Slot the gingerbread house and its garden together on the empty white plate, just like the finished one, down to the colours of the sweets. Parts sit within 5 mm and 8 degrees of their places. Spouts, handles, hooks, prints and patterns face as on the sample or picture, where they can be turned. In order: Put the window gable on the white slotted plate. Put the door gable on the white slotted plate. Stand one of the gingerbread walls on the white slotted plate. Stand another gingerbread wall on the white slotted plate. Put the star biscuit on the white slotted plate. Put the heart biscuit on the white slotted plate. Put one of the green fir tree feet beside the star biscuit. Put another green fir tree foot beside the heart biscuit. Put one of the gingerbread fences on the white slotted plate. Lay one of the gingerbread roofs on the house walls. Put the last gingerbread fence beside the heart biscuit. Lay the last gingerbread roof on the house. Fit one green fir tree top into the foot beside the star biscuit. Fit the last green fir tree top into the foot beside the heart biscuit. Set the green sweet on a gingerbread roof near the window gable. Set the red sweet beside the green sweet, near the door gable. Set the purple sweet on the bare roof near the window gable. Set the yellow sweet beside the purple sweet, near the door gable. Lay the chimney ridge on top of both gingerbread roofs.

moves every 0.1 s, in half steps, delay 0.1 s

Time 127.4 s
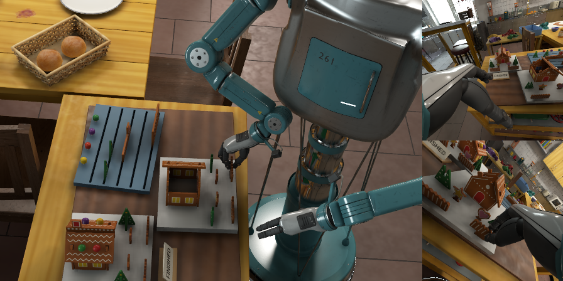C547 R547884586496600501400496502001t515539625i521555626m504556625e521812626 L573841502480587546592500539096t515512623i521394624m504394625e672787511

R500506500
hold
hold
hold
hold
R500506500500500498500
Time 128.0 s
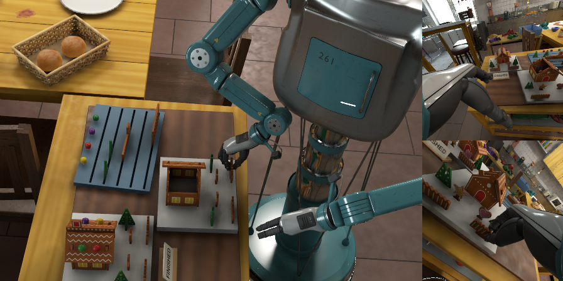C547 R547885586496600501400496502001t515539625i521555626m504556625e522813626 L573841502480587546592500539096t515512623i521394624m504394625e672787511

R498512500
R498514502
R500512502
R500508500
R500502500498500498500
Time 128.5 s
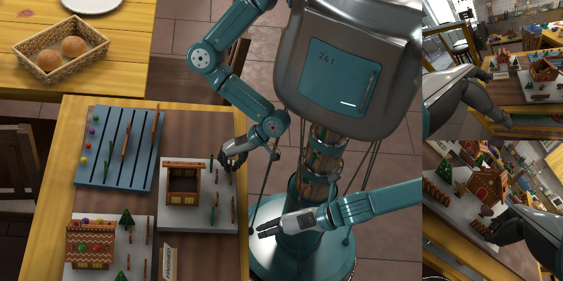C547 R547888586497600501400497502001t515539625i521555626m504556625e522813627 L573841502480587546592500539096t515512623i521394624m504394625e672787511

Re497496494
R500502500
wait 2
Rt501506498i500496498m500498499
Rt500499500i500499500m500499500
Ri500501500m500501500
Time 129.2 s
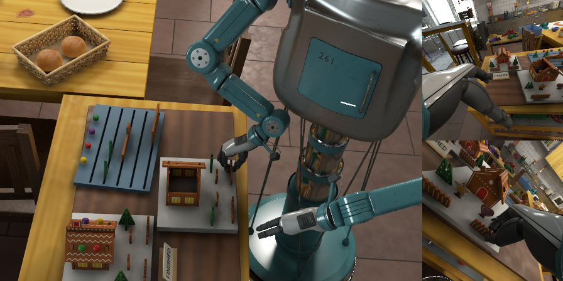C547 R547888586498600500400498502002t515539625i521555626m504556625e522813627 L573841502480587546592500539096t515512623i521394624m504394625e672787511

Rt500499500i500502500m500502500
Rt500498500i500502500m500503500
Rt500497500i500503500m500503500
Rt500495500i500505500m500504500
Ri500503500m500502500
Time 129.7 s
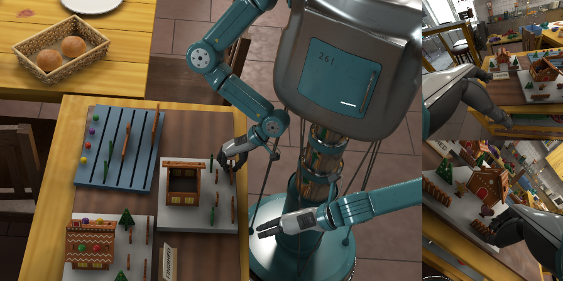C547 R547888586498600500400498502008t514536625i521558626m504559625e522813627 L573841502480587546592500539096t515512623i521394624m504394625e672787511

hold
hold
R500490500
R500476500
R494460503
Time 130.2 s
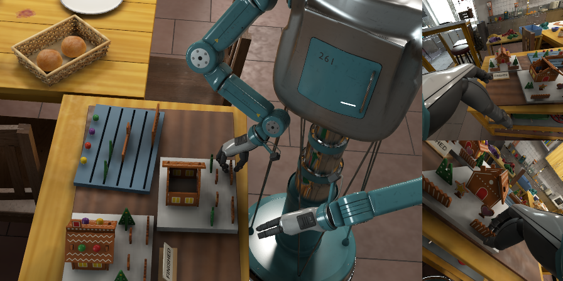C547 R547887586498600500400498502014t514532625i521561626m503562625e521813627 L573841502480587546592500539096t515512623i521394624m504394625e672787511

R486446505502502500500e474478502
R465442513508502499500e460468507
R442446523514502499500i500500499e452458520
R422454533522502498500e448450528
R413464536528502498500e450446530
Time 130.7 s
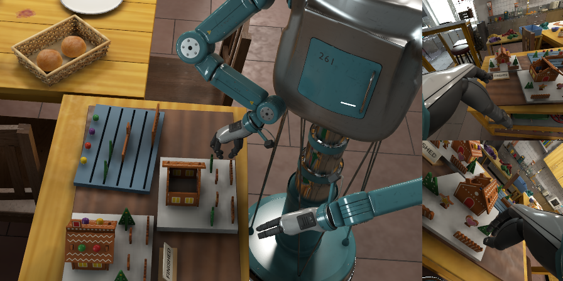C547 R540874589498600505400498503014t514532625i521561626m503562625e513806630 L573841502480587546592500539096t515512623i521394624m504394625e672787511

R409472536530504497500t501500499e458448528
R407478534532504497500e462450525
R405482534532504497500e470452523
R405488534532504497500e475458518
R402494532532504497500
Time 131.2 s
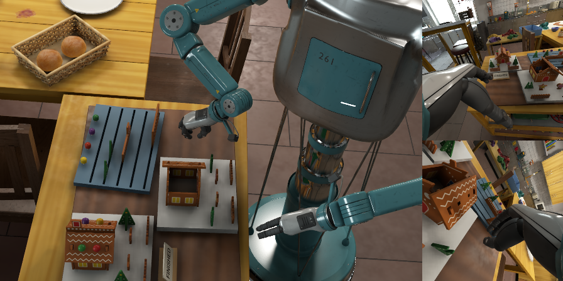C547 R516867600502595532400500506014t515532624i521561625m503562625e502792637 L573841502480587546592500539096t515512623i521394624m504394625e672787511

R400500531530504497500
R406508528526502498500
R420518525518502498500
R441526517
R469532509502500502500
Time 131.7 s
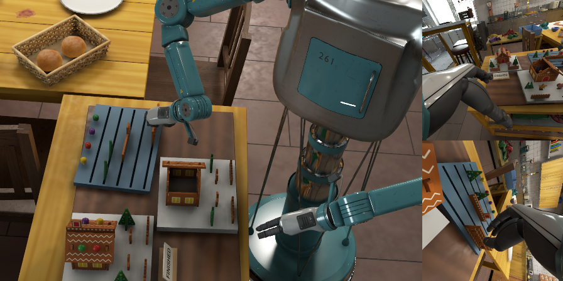C547 R491867609506584555400501509014t515532624i521561625m503562625e499786640 L573841502480587546592500539096t515512623i521394624m504394625e672787511

R488526503
R498512500
hold
hold
hold
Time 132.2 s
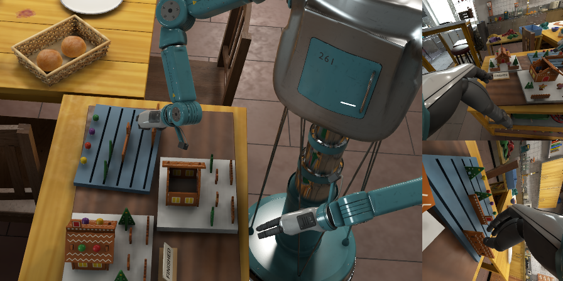C547 R486872610505583555400500509014t515532624i521561625m503562625e499788639 L573841502480587546592500539096t515512623i521394624m504394625e672787511

hold
R500520500500498500500
R502540502
R502544502
R500538500e510516481
R500522500
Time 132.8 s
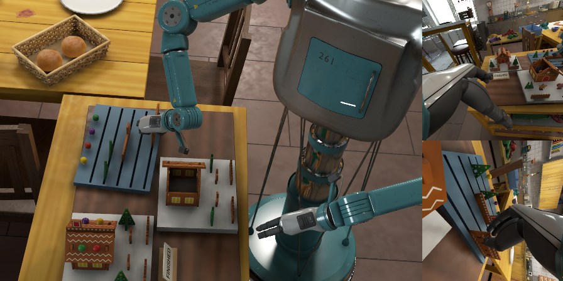C547 R487879611505583556400500508014t515532624i521561625m503562625e501791637 L573841502480587546592500539096t515512623i521394624m504394625e672787511

hold
hold
R500500500t500501501i500498501m501497500
Rt500504501i500496501m501495500
Rt500504500i500495500m500495500
Rt500506500i500493500m500494500
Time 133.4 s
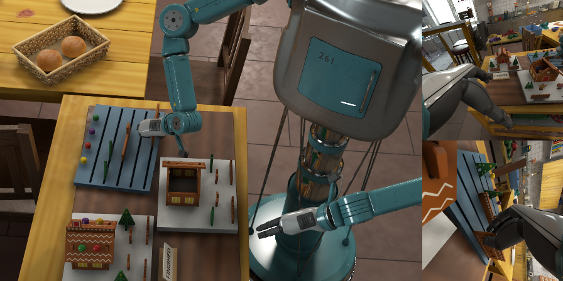C547 R487882611505583555400500508011t515533625i521560626m504559626e502792636 L573841502480587546592500539096t515512623i521394624m504394625e672787512

Rt500506500i500493500m500494500
Rt500503500m500495500
Rt500505498i499496498m500499499
Rt501511496i499494497m500498498
Rt501515494i499492496m500497497
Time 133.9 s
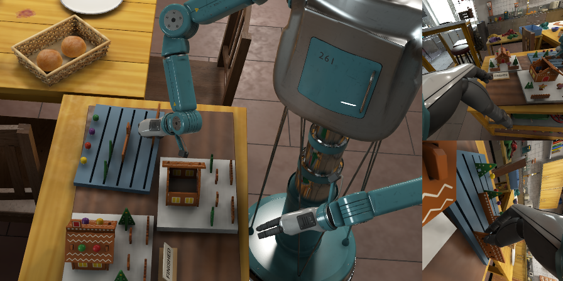C547 R487881610505583555400500508003t515536625i521554627m504554626e502792636 L573841502480587546592500539096t515512623i521394624m504394625e672787512

Rt501513495
R500498500t501513495i499490496m501494497
R500484500m501494498
R500464498
R501444494500498502500
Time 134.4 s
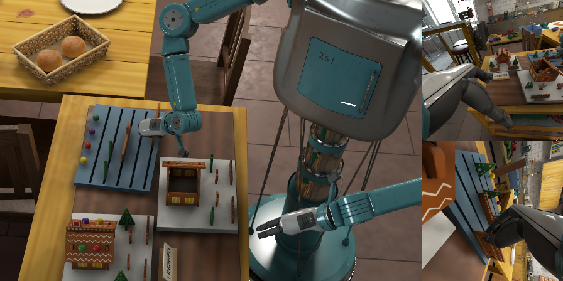C547 R487880611505583555400500508001t515538624i521554626m504554625e502791636 L573841502480587546592500539096t515512623i521394624m504394625e672787512

R505432488500496502500
R512428475495488506500
R521432460491478513500
R528444455487468517500
R530454455484462519500
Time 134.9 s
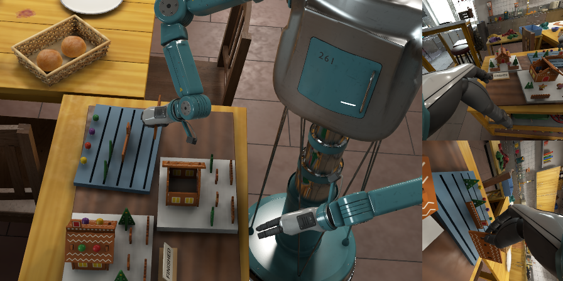C547 R490862603492586551400493496001t515538624i521554626m505554626e498784640 L573841502480587546592500539096t515512623i521394624m504394625e672787512

R532462457484458521500
R534466457484458521500e499500490
R536468457482458522500e501502486
R536470457482458522500
R539474459482458522500
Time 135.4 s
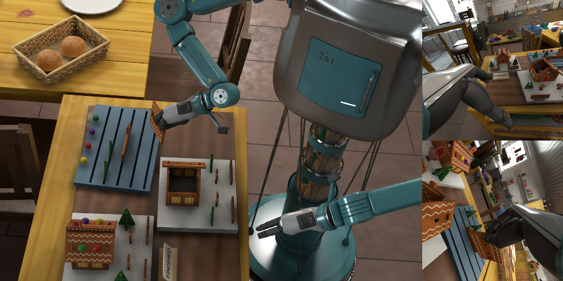C547 R496853592462588529411473464001t515538624i521554626m505554626e498784638 L573841502480587546592500539096t515512623i521394624m504394625e672787511

R541478458482458522500
R540484456484458521500
R538488455484458523500
R540492452482458522500
R538498455482458522500e511520493
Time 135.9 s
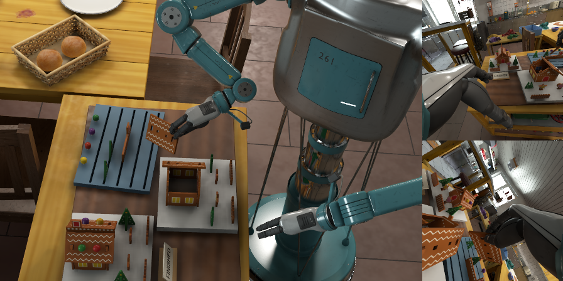C547 R506847579439579496438449440001t515538624i521554626m505554626e499788635 L573841502480587546592500539096t515512623i521394624m504394625e672787511

R536504455482458522500e514526505
R536510455482458522500e516528505
R536518455480458522500e516528505
R536526457482456522500e518528498
R537536459482458522500e519528484
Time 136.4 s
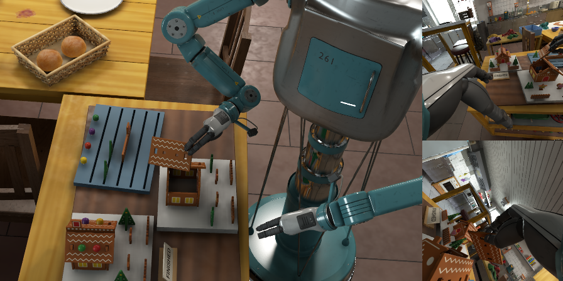C547 R516848565434562458476429434001t515538624i521554626m505554626e503794635 L573841502480587546592500539096t515512623i521394624m504394625e672787511

R535546463484462519500e524530472
R530554473487470515500
R523558486493480509500
R514550503496490504500
R507538513
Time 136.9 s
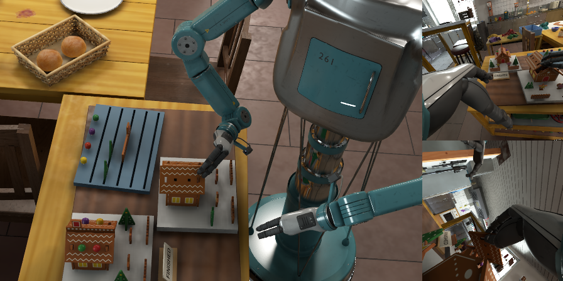C547 R525860556442545432508420441001t515538624i521554626m505554626e511803629 L573841502480587546592500539096t515512623i521394624m504394625e672787511

R503520512500498500500
hold
hold
hold
hold
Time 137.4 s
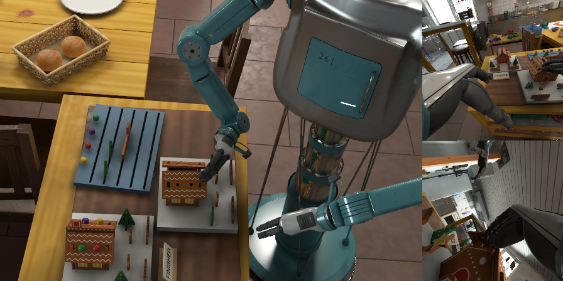C547 R526865558444544430509419442001t515538624i521554626m505554626e513806629 L573841502480587546592500539096t515512623i521394624m504394625e672787511

R498504502502504504500
R498510504505506510500
R500510504503504508500
R501508506
R501508506
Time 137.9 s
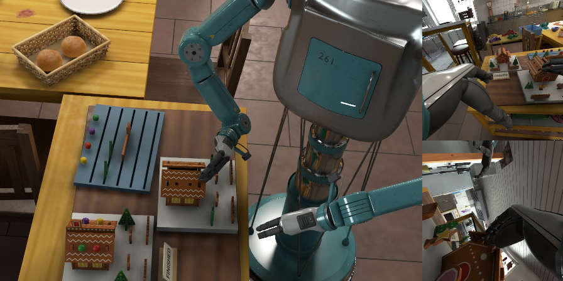C547 R526867558440543433511421440001t515538624i521554626m505554626e515807629 L573841502480587546592500539096t515512623i521394624m504394625e672787511

R501508506
R500506504500504496500
R502502502501508492500
Rt502513496m500494497
R500500502500502498500
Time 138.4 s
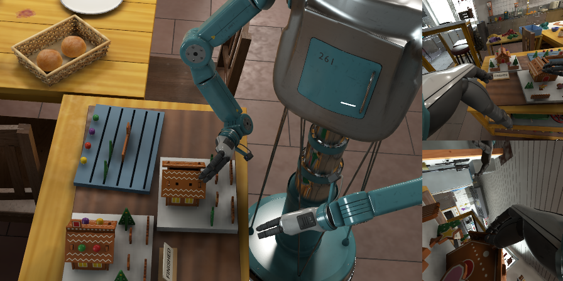C547 R526868559439545435506421439001t515538624i521554626m505554626e516809629 L573841502480587546592500539096t515512623i521394624m504394625e672787511

hold
hold
hold
Rt501506498i500495498m500497498
Rt500500499i500499500m500499500
Rt500499500i500501500m500501500
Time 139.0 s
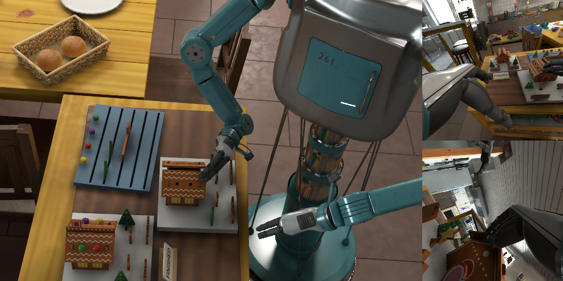C547 R526868560439545435506420440001t516538624i521555626m504554626e516809630 L573841502480587546592500539096t515512623i521394624m504394625e672787511

Rt500498500i500501500m500502500
Rt500497500i500502499m500502499
Rt500496500i500502499m500503499
Rt499493500i500506499m500505499
Rt499495500i500504500
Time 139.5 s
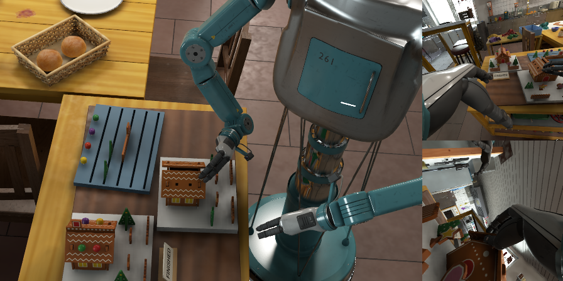C547 R526868560439545435506420440007t516535624i521557625m504557625e516809630 L573841502480587546592500539096t515512623i521394624m504394625e672787511

Rt500498500
hold
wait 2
R506498501
R519492508
R529490514
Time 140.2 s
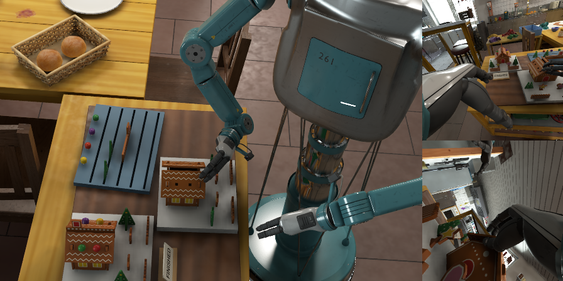C547 R526868560439545435506420440015t515531624i521561625m504561625e516809630 L573841502480587546592500539096t515512623i521394624m504394625e672787511

R529490514
R523492510e505506514
Rt500502500e503504514
R502498502
hold
